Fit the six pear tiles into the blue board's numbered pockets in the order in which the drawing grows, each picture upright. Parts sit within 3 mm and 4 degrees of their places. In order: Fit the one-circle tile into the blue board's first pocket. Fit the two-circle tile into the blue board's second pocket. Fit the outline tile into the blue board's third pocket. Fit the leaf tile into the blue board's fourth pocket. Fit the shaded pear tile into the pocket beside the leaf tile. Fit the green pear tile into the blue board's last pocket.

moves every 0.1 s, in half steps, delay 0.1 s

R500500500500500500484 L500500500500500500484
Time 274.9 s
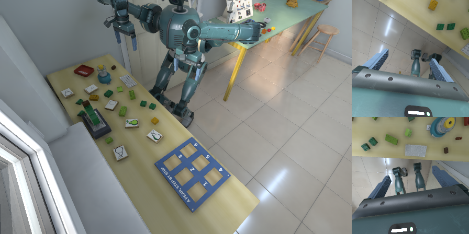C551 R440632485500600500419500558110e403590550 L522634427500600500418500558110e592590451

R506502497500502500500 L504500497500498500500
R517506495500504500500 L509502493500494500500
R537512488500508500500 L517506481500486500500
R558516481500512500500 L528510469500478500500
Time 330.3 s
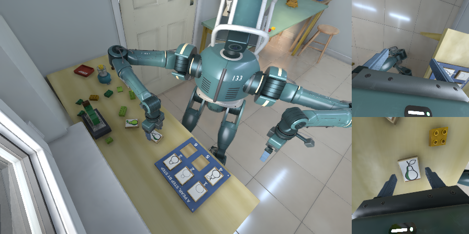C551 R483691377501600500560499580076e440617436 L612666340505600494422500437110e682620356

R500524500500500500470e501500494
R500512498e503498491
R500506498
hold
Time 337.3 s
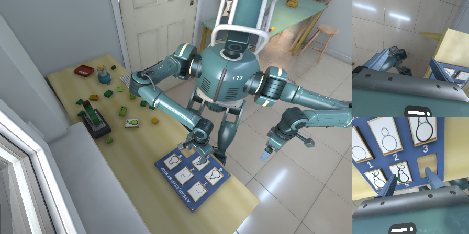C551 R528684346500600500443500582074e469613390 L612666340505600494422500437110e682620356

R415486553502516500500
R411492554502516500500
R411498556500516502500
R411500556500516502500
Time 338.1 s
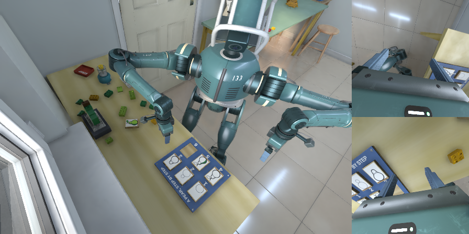C551 R490681371500600500464500593074e443613428 L612666340505600494422500437110e682620356

R411502556502516500500
R411502556502516500500
R413502554500516500500
R411504554500516502500
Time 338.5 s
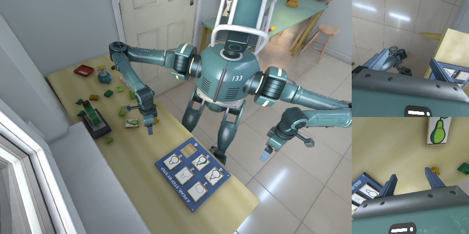C551 R473682382501600500474500597074e439617446 L611666340505600494422500437110e682620356

R415510553500516502500
R420514549500514500500
R435518540502512500500
R454524527500508502500
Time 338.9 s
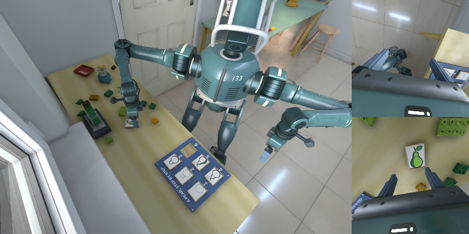C551 R454685395501600500486500599074e441626469 L611666340505600494422500437110e682620356

R474524516500504502500
R487516508
R494508503500502500500
R498504500
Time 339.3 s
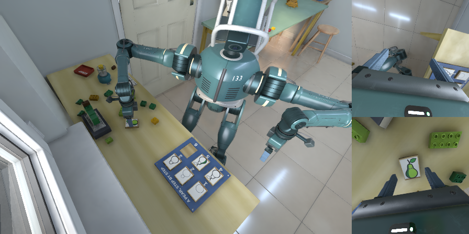C551 R450688397500600500489500599074e442627472 L612666340505600494422500437110e682620356

hold
hold
hold
R500506500
R500514500
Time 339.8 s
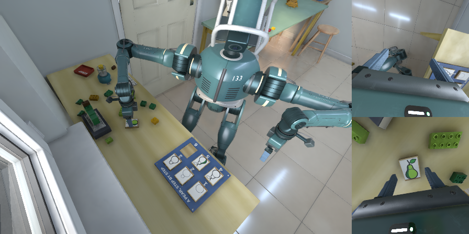C551 R450689397500600500489500599074e442627472 L612666340505600494422500437110e682620356

R500524500500502500500
R500530500
R500528502
R500520502500500500472
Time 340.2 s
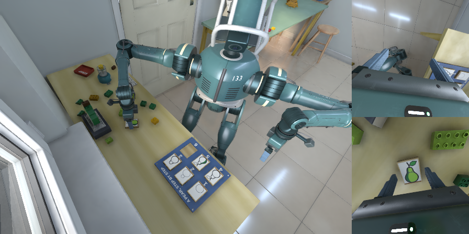C551 R450694397500600500490500599074e441628471 L612666340505600494422500437110e682620356

R500512500
R500508500
hold
hold
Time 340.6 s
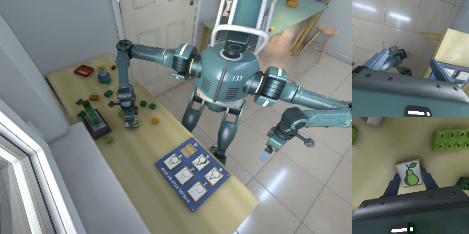C551 R450697397500600500490500599054e441628471 L612666340505600494422500437110e682620356

hold
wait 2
R500490500
R502480498
R511462494500498500500
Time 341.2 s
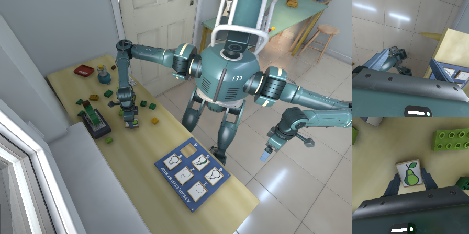C551 R450695397500600500490500599054e441628471 L611666340505600494422500437110e682620356

R524448488500494500500
R547446475500490500500e495476466
R568454465502486500500
R582466457502482500500
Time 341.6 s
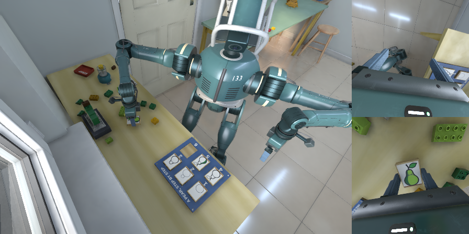C551 R458685393500600500484500599054e440623464 L611666340505600494422500437110e682620356

R590478454500480500500
R592488452500480500500
R594496451500480500500e507466398
R595498449500480498500e516470392
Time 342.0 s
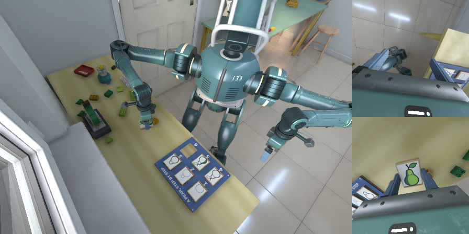C551 R477681382499600501470499595054e439616443 L611666340505600494422500437110e682619356

R595498449500480498500e524474393
R595500449500480498500e534478392
R595500449498480498500e545480394
R593502449498480500500
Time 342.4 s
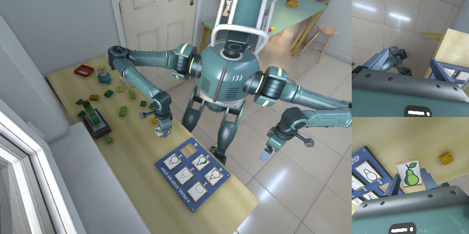C551 R496680372500600501457499590054e444612425 L612666340505600494422500437110e682619356

R593506449500480500500
R590510452500480498500
R580516457498482498500
R562522466498486498500
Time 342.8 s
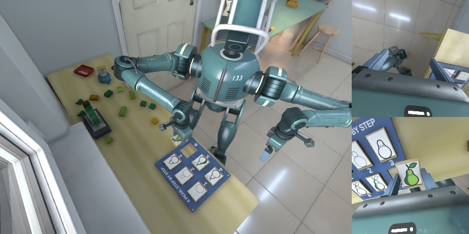C551 R516682361500600501444499583054e456611403 L612666340505600494422500437110e682619356

R541524478500492500500
R521520489500496500500
R509514495
hold
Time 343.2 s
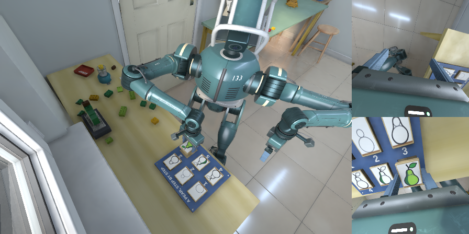C551 R526687356500600501438499578054e464614394 L612666340505600494422500437110e682619356

R500502500
hold
hold
R500506500
R502512500500498500500
